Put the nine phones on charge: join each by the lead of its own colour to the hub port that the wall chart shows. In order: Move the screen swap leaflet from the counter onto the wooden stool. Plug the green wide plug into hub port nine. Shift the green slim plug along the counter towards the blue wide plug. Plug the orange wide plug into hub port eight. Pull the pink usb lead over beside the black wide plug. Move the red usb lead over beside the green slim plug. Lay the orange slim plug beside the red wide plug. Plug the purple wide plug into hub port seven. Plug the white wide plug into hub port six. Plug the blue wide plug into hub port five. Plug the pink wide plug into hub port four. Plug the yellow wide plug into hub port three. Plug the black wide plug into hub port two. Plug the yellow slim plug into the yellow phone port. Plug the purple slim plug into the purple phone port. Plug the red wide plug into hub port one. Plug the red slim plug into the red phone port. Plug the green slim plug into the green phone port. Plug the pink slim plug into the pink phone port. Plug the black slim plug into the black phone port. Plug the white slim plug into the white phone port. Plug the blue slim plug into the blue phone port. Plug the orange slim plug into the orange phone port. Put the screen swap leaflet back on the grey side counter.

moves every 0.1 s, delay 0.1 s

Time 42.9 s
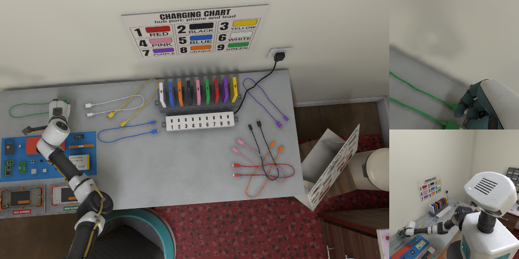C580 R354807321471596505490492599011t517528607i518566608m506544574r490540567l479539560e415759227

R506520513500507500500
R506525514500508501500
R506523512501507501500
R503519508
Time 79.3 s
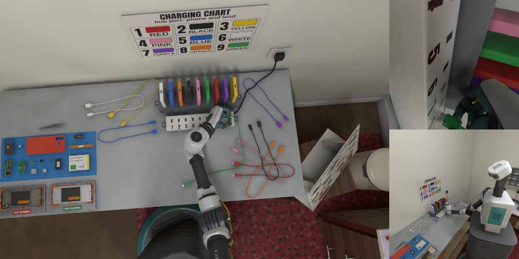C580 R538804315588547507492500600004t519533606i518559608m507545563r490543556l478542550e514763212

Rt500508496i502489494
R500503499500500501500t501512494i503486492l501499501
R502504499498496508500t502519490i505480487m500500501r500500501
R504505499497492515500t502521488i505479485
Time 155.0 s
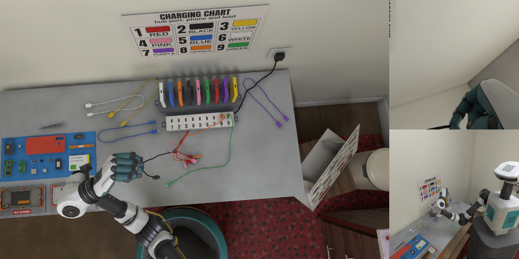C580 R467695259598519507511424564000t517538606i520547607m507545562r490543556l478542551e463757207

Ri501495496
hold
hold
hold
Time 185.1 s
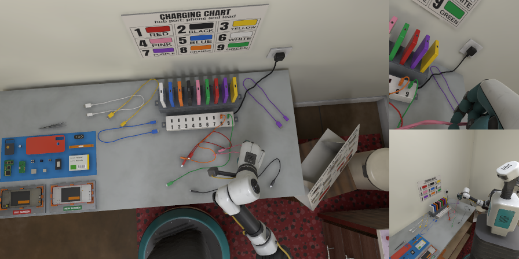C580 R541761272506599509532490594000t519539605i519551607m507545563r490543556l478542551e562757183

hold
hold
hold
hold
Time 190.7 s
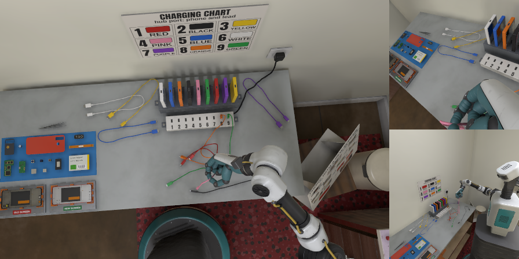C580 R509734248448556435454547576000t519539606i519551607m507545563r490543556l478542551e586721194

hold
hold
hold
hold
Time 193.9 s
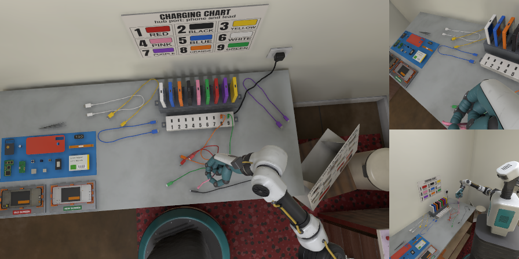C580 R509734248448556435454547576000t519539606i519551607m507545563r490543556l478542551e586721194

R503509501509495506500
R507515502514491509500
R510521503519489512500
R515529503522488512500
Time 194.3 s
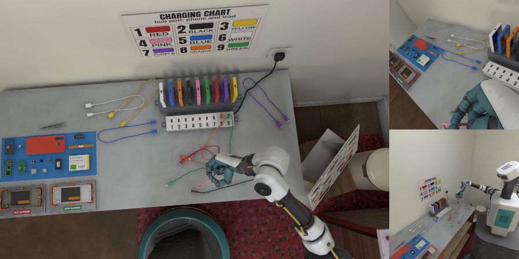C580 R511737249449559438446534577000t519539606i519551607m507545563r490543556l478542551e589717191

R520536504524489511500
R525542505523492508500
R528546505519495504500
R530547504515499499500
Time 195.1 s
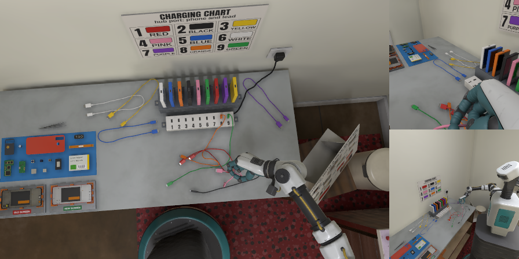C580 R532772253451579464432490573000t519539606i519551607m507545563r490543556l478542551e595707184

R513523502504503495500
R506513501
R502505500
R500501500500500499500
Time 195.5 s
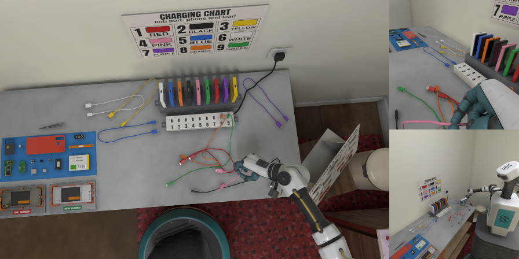C580 R539782254454584471435490575000t519539605i519551607m507545563r490543556l478542551e595711181

hold
hold
hold
hold
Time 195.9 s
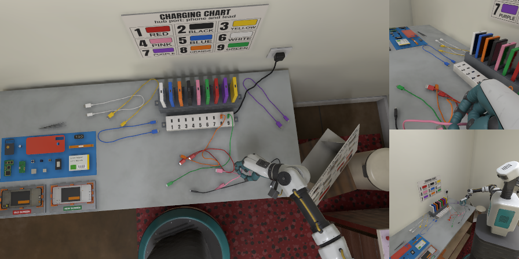C580 R539782254455584471435491575000t519539605i519551607m507545563r490543556l478542551e595711182

hold
hold
hold
hold
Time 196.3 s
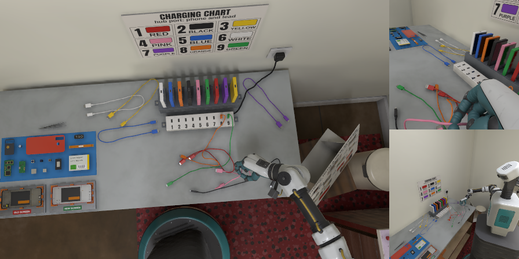C580 R539782254455584471435491575000t519539605i519551607m507545563r490543556l478542551e595711182

hold
hold
hold
hold
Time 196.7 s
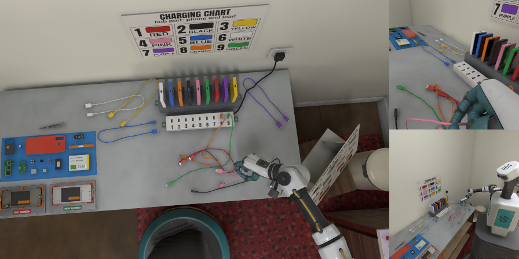C580 R539782254455584471435491575000t519539605i519551607m507545563r490543556l478542551e595711182

hold
hold
hold
hold
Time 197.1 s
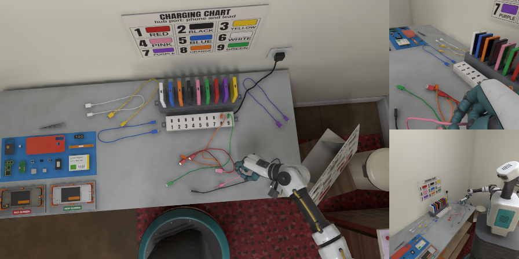C580 R539782254455584471435491575000t519539605i519551607m507545563r490543556l478542551e595711182

R508508500501501499500
R519516499503503498500
R531525499504505497500
R540531499504506495500
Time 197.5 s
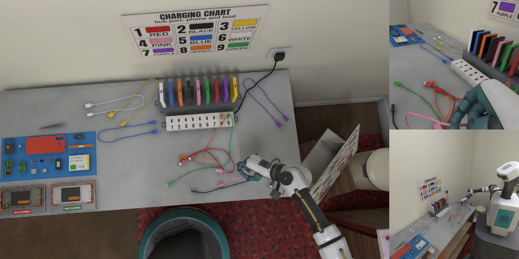C580 R545786254456586474437490577000t519539605i519551607m507545563r490543556l478542551e596710181

R545535498505508493500
R548536498505509492500
R549535499504510490500
R547534500502510489500
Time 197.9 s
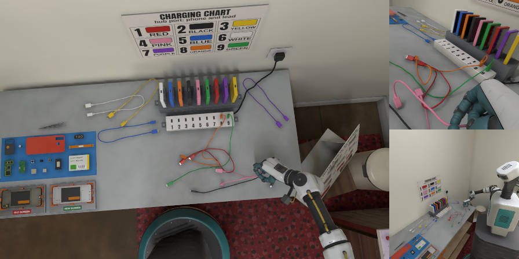C580 R562799254461591484444490582000t519539605i519551607m507545563r490543556l478542551e596713178

R541531501501508490500
R533527501500506492500
R527523502
R522520502
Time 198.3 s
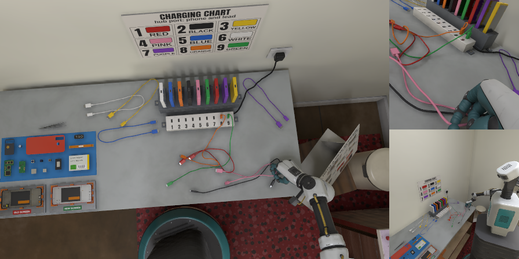C580 R580812254471595490453496588000t519539605i519551607m507545563r490543556l478542551e594723175

R516515501
R511511500
R505506500
hold
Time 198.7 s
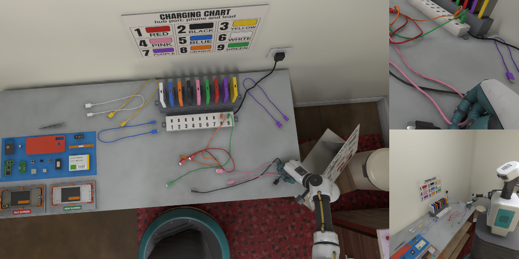C580 R588819254472596490454496589000t519539605i519551607m507545563r490543556l478542551e588732177

hold
hold
hold
hold
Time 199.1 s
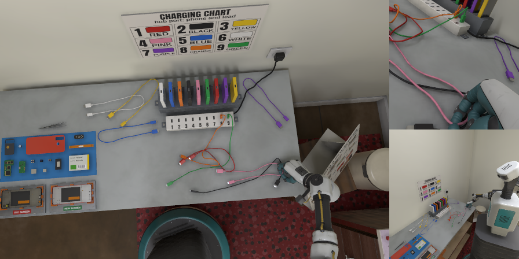C580 R588819255472596490454496589000t519540605i519551607m507545563r490543556l478542551e588733178

R499501500
hold
hold
hold
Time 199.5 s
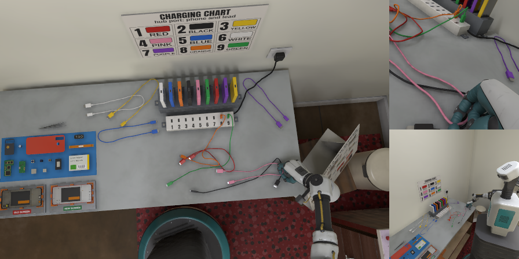C580 R588819255473596490454496589000t519540605i519551607m507545563r490543556l478542551e588733178

R500501500t500510495i502489494
R500500500499500499500t500504498i501496497m500499503r500499502l501499501
R501495501t499495501i499508500m500499504r500498506l501499503
R503489501t499490502i498514501m500500508l501498508
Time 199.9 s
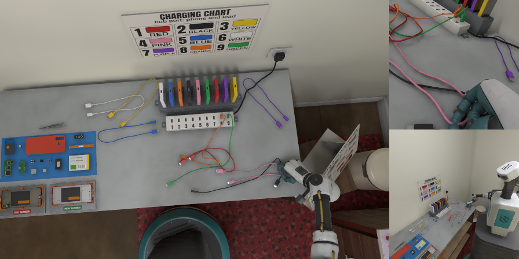C580 R589818255473596489454497589000t519539605i520551607m507544564r490542557l478541551e588732178

R504482502t500489502i498515501m500500509
R505478502t500494501i499507501r500500502
R505474505498502500500t500499500i500501500r500500502
R503475507495505499500t500502500i500498500r500500502l500500501
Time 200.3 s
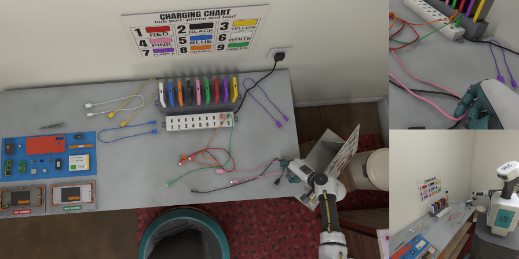C580 R591811256473596489454498589010t518529607i518565608m507544574r490541563l479539559e591726178

R495482512490511497500r500500502
R486490516487516495500r500500502
R478495518488519495500r500500502
R473497517490520495500
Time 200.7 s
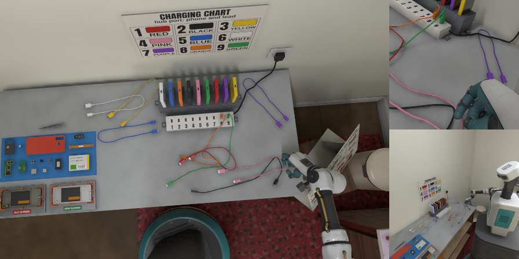C580 R588804261475595479470513595007t518531607i518563608m507544574r490540565l479539560e594720179

R470498515492521494500
R469498513494522493500
R467498511496524493500
R465497508499526493500
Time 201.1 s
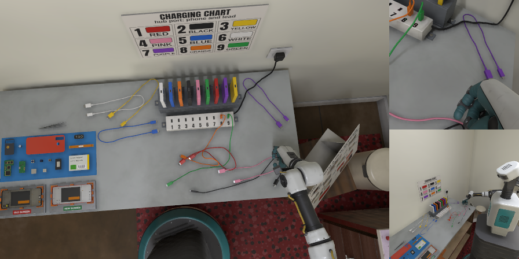C580 R576803267476594476502525597007t518531607i518563608m507544574r490540566l479539560e591727177

R463496505500527492500
R461495502502530491500
R459493499504534490500
R458491495506536491500
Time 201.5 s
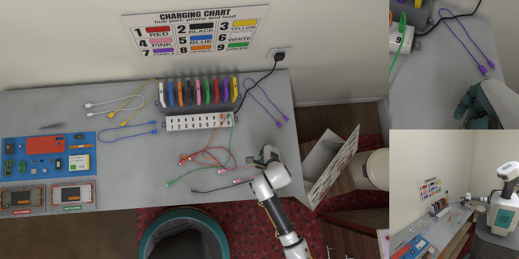C580 R561801269479597486543522588007t518531607i518563608m507544574r490540566l479539560e581744175

R460490492507536491500
R464493490507536491500
R467497490507535492500
R474506492505530493500
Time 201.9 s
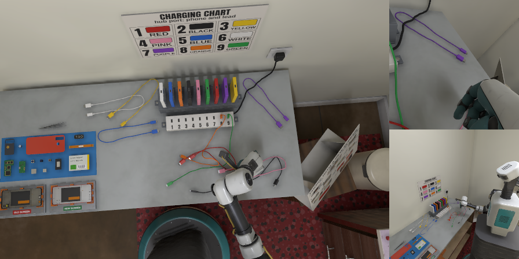C580 R545796267489599506583506555007t518531607i518563608m507544574r490540566l479539560e551766173

R482515496503522493500
R491522499502512496500
R497523501501505498500
R500516501
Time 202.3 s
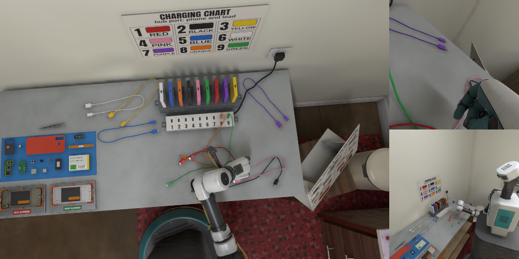C580 R539802266498599513595498530007t518531607i518563608m507544574r490540566l479539560e529772174

hold
hold
hold
R500509502500499500500
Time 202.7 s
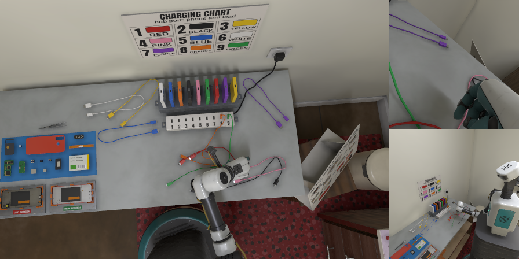C580 R539805266499599513595497530007t518531607i518563608m507544574r490540566l479539560e528772174

R502518505500498500500
R502523506500497500500
R502522506500497500500
R501519504
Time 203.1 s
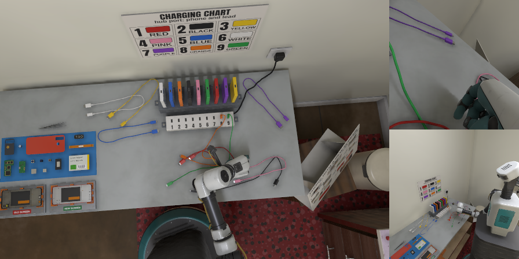C580 R540812268498599512594498533007t518531607i518563608m507544574r490540566l479539560e528772174

R500515502
R499512501
R499510501
hold
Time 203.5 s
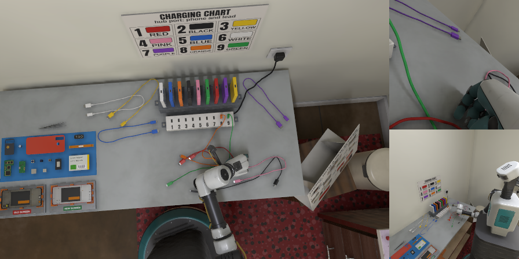C580 R541818270498599512594498533007t518531607i518563608m507544574r490540566l479539560e528772175

hold
Rt500504500i501495500
hold
Ri501495500
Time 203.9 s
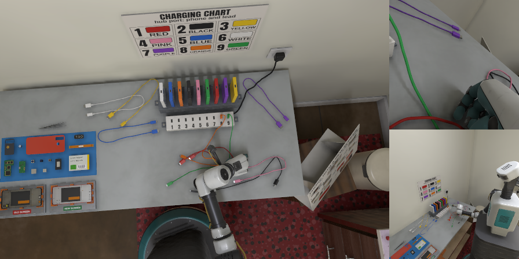C580 R540819270498599512594498533003t518534607i518560608m507544574r490540566l479539560e528772175

Ri500495500
Rt500502500i500495500
Ri501495500
Rt500497500i501495500
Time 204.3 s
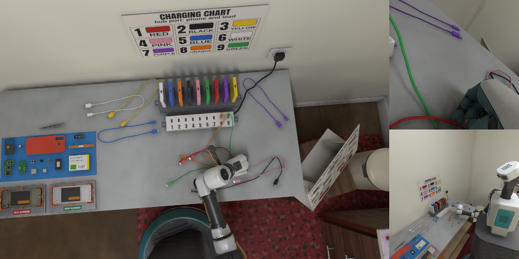C580 R540819270498599512594498533000t518536607i519555608m507544574r490540566l479539560e528772175

Ri501495500
Ri500495499
Rt500504498i500498498
Rt501510496i501495496m500500497r500500497l500500498
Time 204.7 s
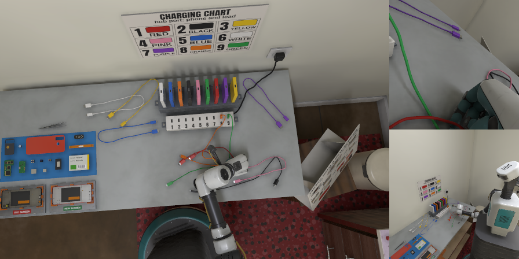C580 R541819270498599512594498533000t518533606i520549608m507544574r490540566l479539560e528772175

Rt501514494i502492494l501500497
Rt501513494i502491494m500500497r500500497
Ri502490494m500500497r500500497l501501497
Rt501512494i502490493m500500497
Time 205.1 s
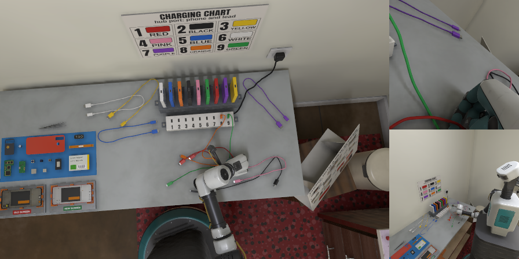C580 R541819270498599512594498533000t518539606i520549607m507544571r490540563l479539557e528772175

R499500499501499500500i502489493m500500497r500500497l500500498
R497493496503494499500t502513493m500500497r500500497l500500498
R494485492506488498500i502489492m500500497l500500498
R488477487509481499500m500500497r500501497l500501498
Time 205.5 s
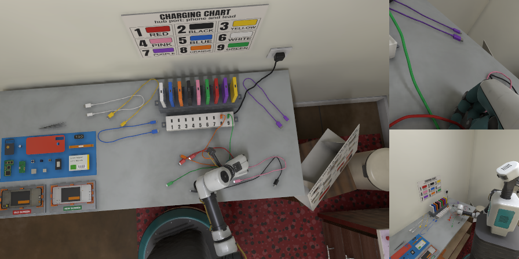C580 R539816268498599516591495541000t518539606i520549607m507544566r491540559l479540553e529773170

R482473482510476501500m500500497l500501498
R475476479509474504500r499501498
R470483477508474506500m500501498r499501499l500501499
R466488478507475507500
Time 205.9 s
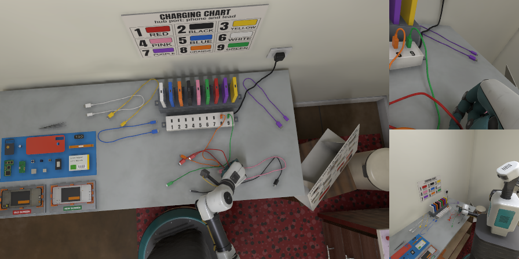C580 R531806262489596526574491567000t518539606i520549607m507544564r490541557l479541552e534774157

R465490480507475508500r500502499
R462491485505476509500
R462491490503478509500
R463486497501481509500
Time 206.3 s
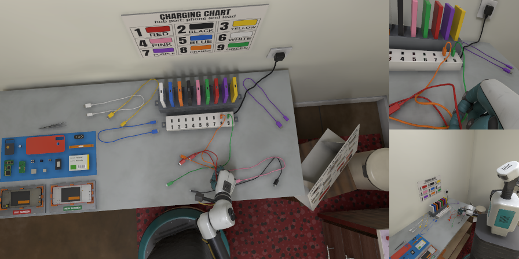C580 R515801255469591526548491587000t518539606i520549607m507545563r490543556l478542551e536773143

R468479504498484507500
R477472512493490504500
R486469517489496501500
R492474515487499500500
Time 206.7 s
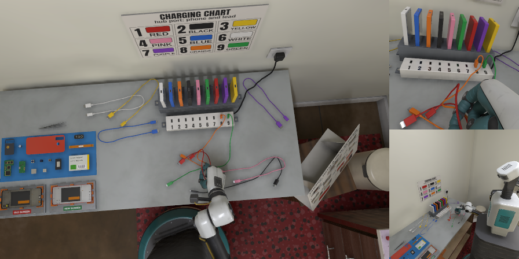C580 R503791257457589515531499595000t518539606i520549607m507545563r490543556l478542551e534774149

R495481510488501501500
R498491505493501500500
R499497501
hold
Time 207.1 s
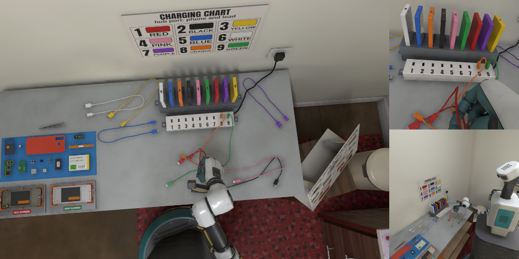C580 R502785260457590503531512594000t518539606i520549607m507545563r490543556l478542551e532773164

hold
hold
hold
hold
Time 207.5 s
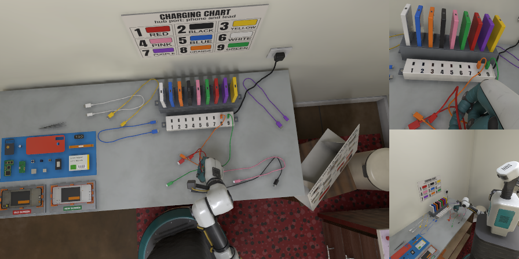C580 R502784260457590503531512594000t518539606i520549607m507545563r490543556l478542551e532773164

R499502500
hold
R499501500
hold
hold
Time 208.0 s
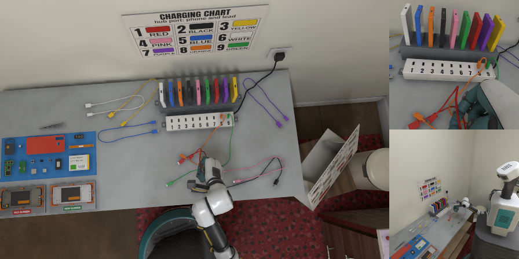C580 R502785260457590503531512594000t518539606i520549607m507545563r490543556l478542551e532773164

R508500505504500498500
R518499512507499495500
R527498517509499492500
R533497521509500491500
